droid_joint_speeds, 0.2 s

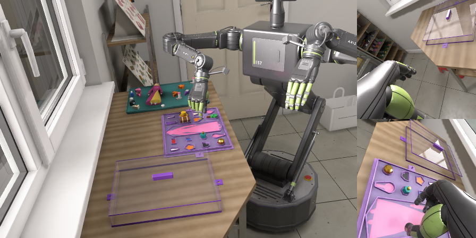R joints 96 46 -98 120 59 -64 62, 471 -111 80, 1 0 -100, 94 34 0, 25, tips 15 19 124, 15 75 125, 6 43 74, -10 40 66, -22 39 59. L joints 102 67 -72 116 80 -90 47, 454 289 241, 0 0 -100, -100 0 0, 96, tips 15 12 123, 21 -106 124, 4 -106 125, -13 -107 122, -28 -104 102. Torso joints 299. Base. Camera 1428 668 762, -62 -61 -49, -65 75 -11

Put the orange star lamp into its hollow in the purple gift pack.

[0.07, 1.00, -0.07, 0.57, 0.19, 0.26, -0.58, 0.74, 0.000, 0.000, 0.000, 0.000, 0.000, 0.000, 0.000, 0.000, 0.000, 0.000, 0.000, 0.000, 0.000, 0.000, 0.000, 0.00, 0.00, 0.00, -0.01, 0.00, 0.00, 0.00, 0.00, 0.000, 0.000, 0.000, 0.000, 0.000, 0.000, 0.000, 0.000, 0.000, 0.000, 0.000, 0.000, 0.000, 0.000, 0.000, -0.003, 0.000, 0.000, 0.00]
